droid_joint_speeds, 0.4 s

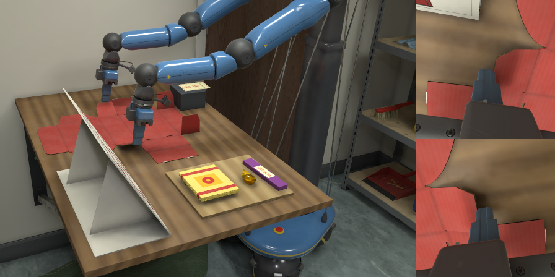R joints -1 52 35 0 -77 -1, 744 -208 46, 18 1 -98, 2 -100 0, 0. L joints -3 52 36 0 -80 4, 736 186 47, 15 0 -99, 2 -100 0, 0. Torso joints 645. Base. Camera 1132 1492 738, -40 -80 -44, -90 42 5

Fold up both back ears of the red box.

[0.08, -0.15, 0.08, 0.09, 0.23, -0.10, 1.00, 0.07, -0.14, 0.06, 0.06, 0.23, -0.08, 1.00, 0.001, 0.000, 0.000, 0.000]
